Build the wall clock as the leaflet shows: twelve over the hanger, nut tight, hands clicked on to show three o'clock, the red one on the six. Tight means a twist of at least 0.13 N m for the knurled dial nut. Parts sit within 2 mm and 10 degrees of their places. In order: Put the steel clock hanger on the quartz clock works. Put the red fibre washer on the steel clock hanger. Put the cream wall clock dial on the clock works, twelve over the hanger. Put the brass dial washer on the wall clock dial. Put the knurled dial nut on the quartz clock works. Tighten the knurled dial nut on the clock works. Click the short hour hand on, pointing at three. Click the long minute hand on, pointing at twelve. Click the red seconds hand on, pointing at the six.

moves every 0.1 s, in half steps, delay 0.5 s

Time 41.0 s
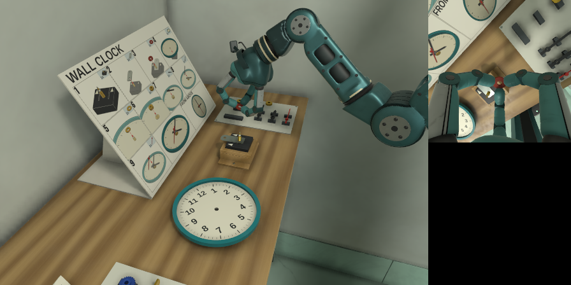C535 R514598425481597512598519501018t500483636i515508636m485509636e589581384

hold
hold
hold
R500500500t500502499m504496496
Rm504496496
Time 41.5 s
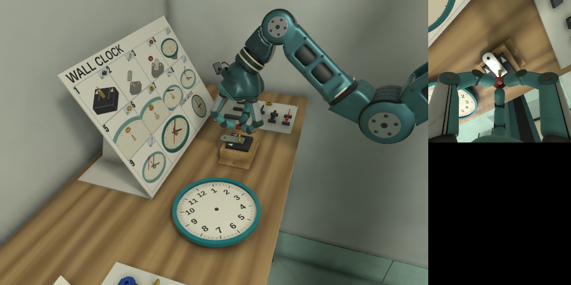C535 R514603411500600500600500508018t500483636i515508636m485509636e581577382

Rm504496496
Rm504496497
Ri497497498m504496497
Ri497497498m504496497
Ri497497498m504496497
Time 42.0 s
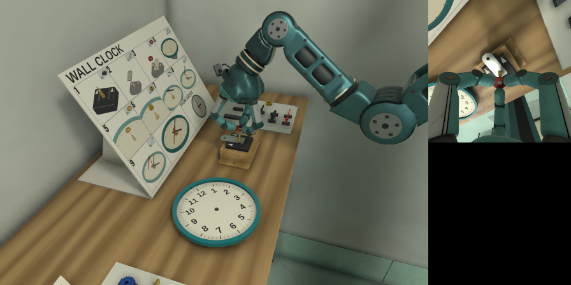C535 R514604411500600500600500508018t500483636i515508636m485509636e581577382

R500504500i497497498m504496497
R500508500i497497498m504496497
R500514500499500498500i497497498m504496497
R500518500i497497498m504496497
R498518501i497497498m504496497
R501518502i497497498m504496497
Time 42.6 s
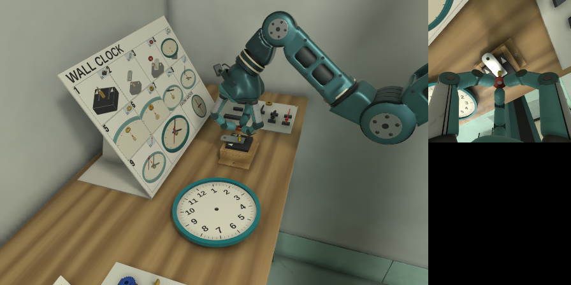C535 R514604411499600500600501508018t500482636i515508636m485509636e581577382

R501514502i497497498m504496497
R500510500i497497498m504496497
R500506500i497497498m504496497
Ri497497498m504496497
Ri497497498m504496497
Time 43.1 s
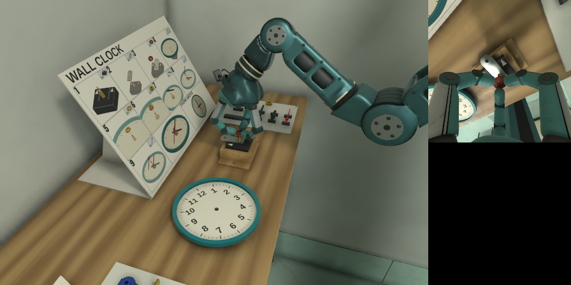C535 R514608411500600500600500508018t500482636i515508636m485509636e582578381

Ri497497498m504496497
Ri497497498m504496497
R500504500i497497498m504496497
R500508500i497497498m504496497
R500510500i497497498m504496497
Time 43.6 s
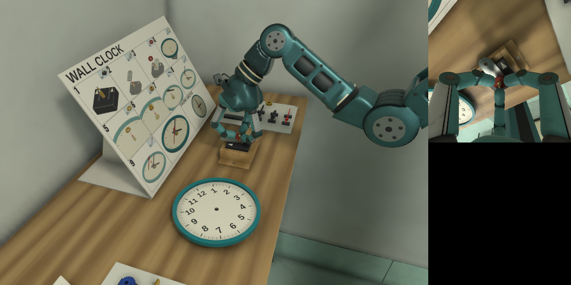C535 R514610411500600500600500508018t500482636i515508636m485509636e583579381

R500510500i497497498m504496497
Rt500503499i497497498m504496497
Ri497497498m504496497
R500500500i497497498m504496497
Ri497497497m504496497
Ri497497497m504496497
Rt500502499i497497498m503496498
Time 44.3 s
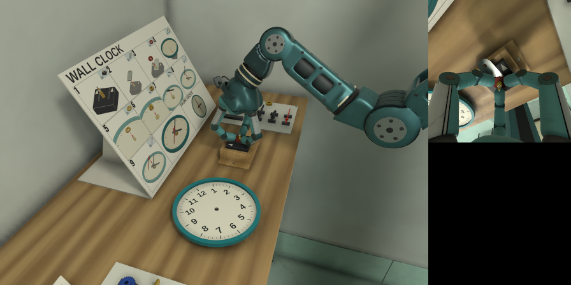C535 R514612411500600500600500508018t500482636i515508636m485509636e583579381

Rt500501499i499499499m501499499
Rt500499500i501500500m499500500
Ri501501500m499501500
Rt500497500i502501500m498501500
Rt500496500i504502500m497502500
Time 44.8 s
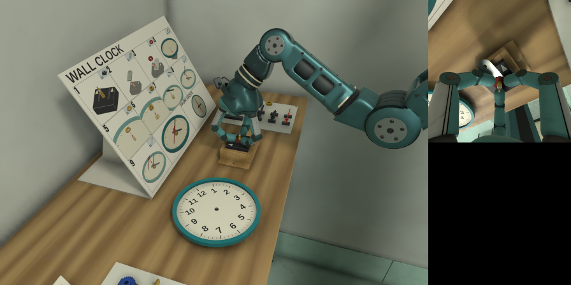C535 R514612411500600500600500508018t500483637i515508636m485509636e583579381

hold
hold
hold
hold
R500488500t500498500i502501500m498501500
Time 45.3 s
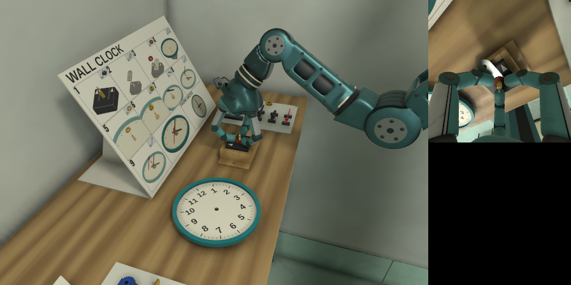C535 R514612411500600500600500508021t500481637i516509636m484509636e583579381

R500472500t500493500i506504500m493504500
R498450497503500505500t500488502i511506503m489507503
R498434489507498510500t500487508i515508511m485509511
R494422468511496524500t500484515i516509516m484509516
R489422445516494535500t500483513i515509512m485509512
R483438423512492537500t500482507i516509506m484509506
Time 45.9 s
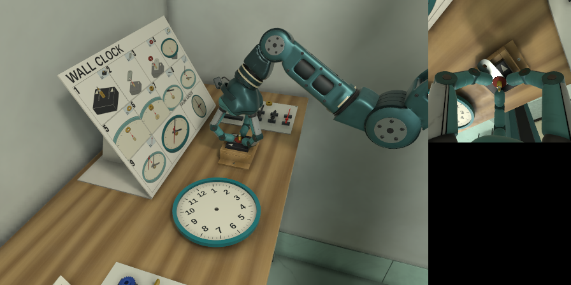C535 R514610411500600500600500508028t500477636i519511636m481511636e583579381

R477456410509492532500t500484502i515509502m485509502
R473478403502490522500t500483500i517510501m483510501
R471494400497490509500t500480500i516510500m484509500
R469510401494490494500t500480501i516509500m484509500
R469524404491490482500t500481500i515509499m485509499
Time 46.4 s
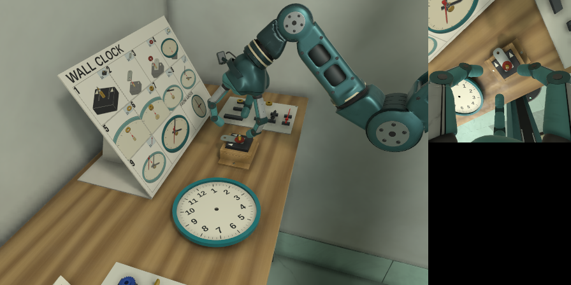C535 R511592404481598509598518512076t500454651i540523651m460523651e586582375

R470542412490490470500t500489500
R473558425492492462500t500494500
R481568448495494463500i502501500m498501500
R488566470498496471500t500499500
R495552489499498484500
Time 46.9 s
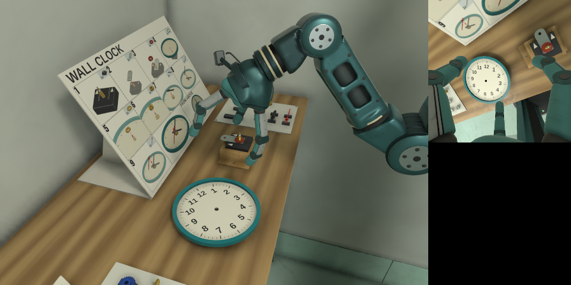C535 R504590378471595506594528520133t500425653i565538653m435537653e584583365

R500534496498498494500
R502516499
hold
hold
hold
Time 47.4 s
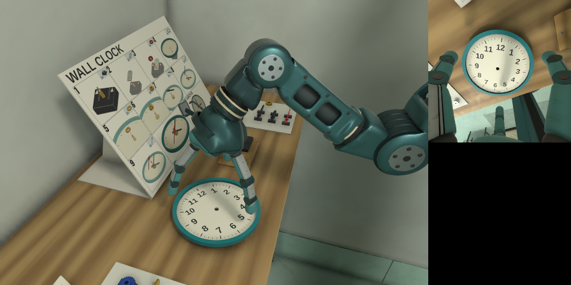C535 R499604364498600501597502524148t500416653i573542652m427542652e576578362

hold
hold
hold
Rt500498499i501501500m499501500
Rt500492495i507504496m493504496
Rt500484489i514508491m486508491
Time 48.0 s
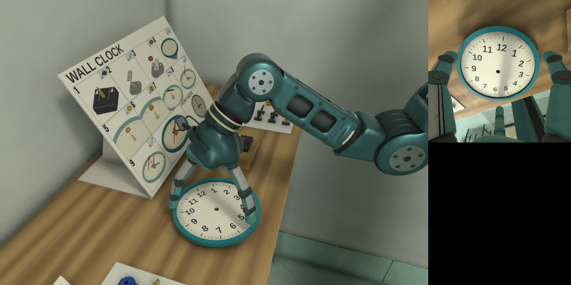C535 R499608363501600500597500525148t500416653i573542652m427542652e576578361

Rt500480485i518511487m482511487
Rt500483487i516509488m484509488
hold
hold
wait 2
R501510497t500502502i499499501m501499501
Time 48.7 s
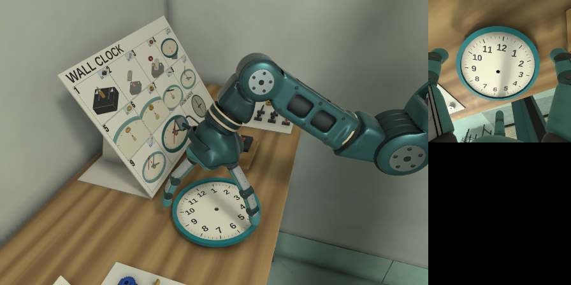C535 R499608363501600500597500525148t500398641i588551643m412551643e576578361

R500522496
R501534494501500502500
R500536496
R501534497
R500526500
R500520500
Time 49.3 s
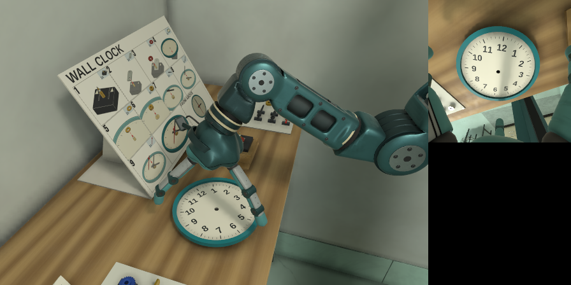C535 R499610363500600500597500525148t500392636i594554638m406554638e577579361

R500512500
R500506500
hold
hold
hold
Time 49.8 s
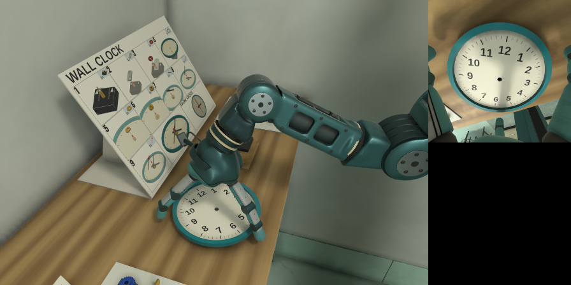C535 R499618362500600500597500525148t500393637i594554638m407554638e579581361

Rt500505504i496498502m504498502
hold
Rt500505504i496498502m504498502
Rt500504503i496498502m504498502
Rt500504503i496498502m504498502
Rt500504503i496498503m504498503
Rt500504503i496498504m504498504
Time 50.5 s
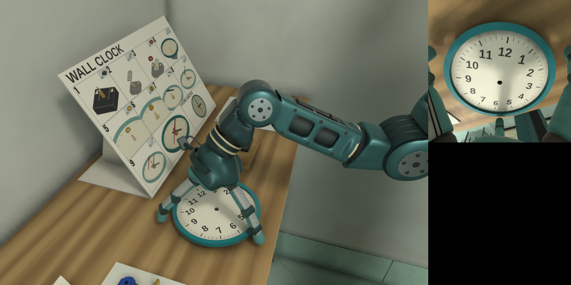C535 R499619362500600500597500525148t500394638i593554639m407554639e579581361

Rt500504502i497498503m503498503
Rt500504503i495497504m504497504
Ri494497504m505497504
Rt500502502m505497504
Rt500500499i498499501m503498501
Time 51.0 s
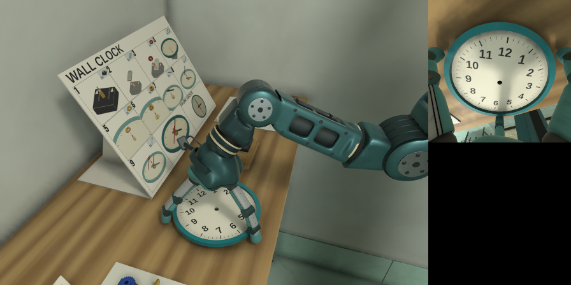C535 R499619362500600500597500525148t500402644i586550643m414550643e579581361

Rt500504501i492496503m508495503
Rt500509503i487492506m514492506
Rt500511505i485491507m515491507
Rt500510504
hold
hold
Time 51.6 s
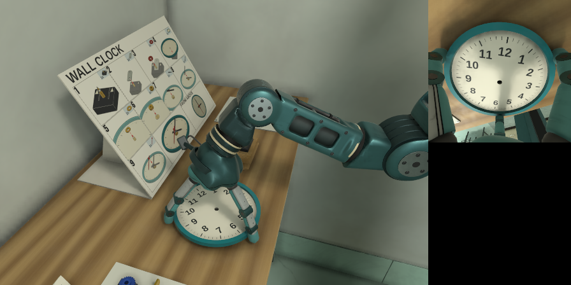C535 R499619362500600500597500525148t500406646i581547646m419547647e579581361

R500492500
R501480502
R503462508500494504500
R505448516500490507500
R512438537501482513500
R519434559504474517500
R526444581507468515500
R529456593508464509500
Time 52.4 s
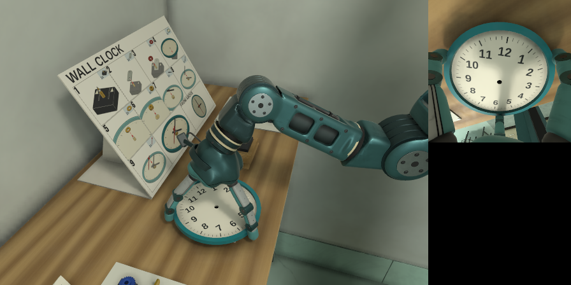C535 R499615362499600500597501526148t500407647i581547647m419547647e579580361

R530470602507462503500
R530480605507462496500
R528490606503464486500
R528496603500466481500
R525508594498474482500i487491506m513491506
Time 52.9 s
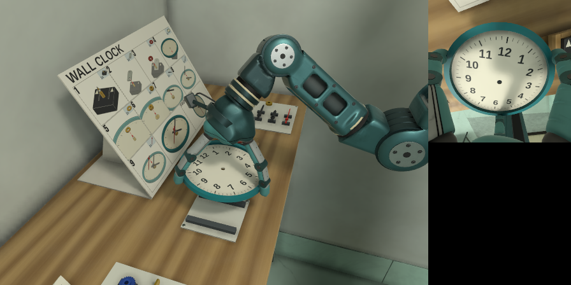C535 R504600379487599503587510549148t500407647i581547647m419547647e581580370

R521518577496482486500
R513524546497490492500t500510504i487491506m513491506
R506522517i487491506m513491506
R501516502502498499500i487491506m513491506
Ri487491506m513491506
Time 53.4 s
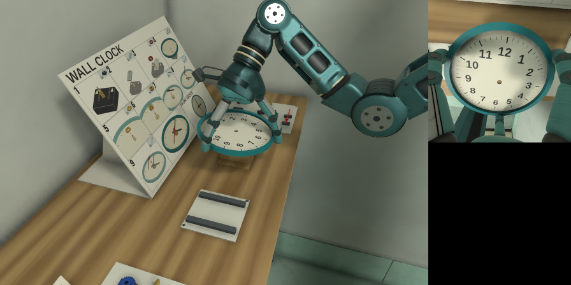C535 R512598405496600501568502573148t500407647i581547647m419547647e576572386

Ri487491506m513491506
Ri487491506m513491506
Ri487491506m513491506
Ri487491506m513491506
Ri487491506m513491506
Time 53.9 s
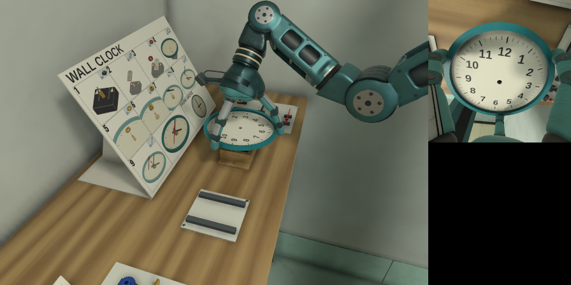C535 R514603411500600500564500577148t500407647i581547647m419547647e576570390

Ri487491506m513491506
Ri487491506m513491506
Ri488491506m513491506
Ri488491506m513491506
R502506499i488491506m513491506
R501514497i488490506m513491506
R499520498i488490506m513491506
R500520500i488490506m513491506
R500518500i488490506m513491506
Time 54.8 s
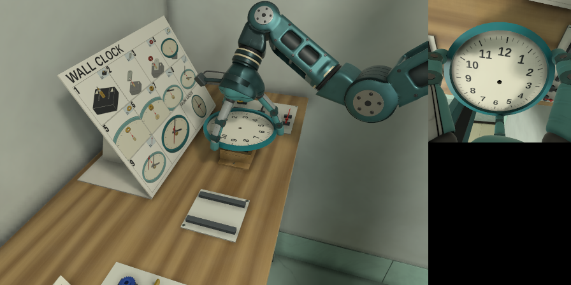C535 R514603411500600500564500577148t500407647i581547647m419547647e575570390

R500512500i488490506m512491506
R500506500i488490506m512491506
Ri488490506m512491506
Ri488490506m512491506
Ri488490506m512491506
